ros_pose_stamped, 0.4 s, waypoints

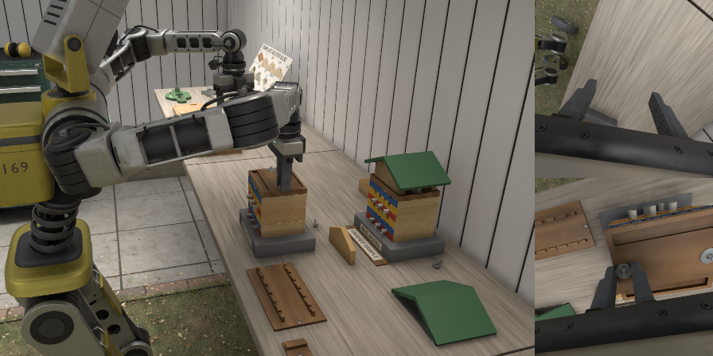R 480 -77 174, 0 1 -100, 4 100 1, 21. L 470 305 232, 0 0 -100, 97 25 0, 74. Base. Camera 85 -1072 666, 31 86 -41, 94 -33 1
right_pose: {position: {x: 0.4799, y: -0.0770, z: 0.1743}, orientation: {x: 0.019, y: 1.000, z: 0.003, w: 0.001}}
right_gripper: {position: 0.0212}
left_pose: {position: {x: 0.4702, y: 0.3053, z: 0.2317}, orientation: {x: 0.614, y: 0.789, z: 0.001, w: 0.001}}
left_gripper: {position: 0.0738}
base: {forward: 0.0000, left: 0.0000, turn_left: 0.000}

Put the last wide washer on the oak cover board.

right_pose: {position: {x: 0.4797, y: -0.0770, z: 0.1738}, orientation: {x: 0.019, y: 1.000, z: 0.003, w: 0.001}}
right_gripper: {position: 0.0322}
left_pose: {position: {x: 0.4703, y: 0.3052, z: 0.2317}, orientation: {x: 0.614, y: 0.790, z: 0.001, w: 0.000}}
base: {forward: 0.0002, left: 0.0000, turn_left: 0.000}
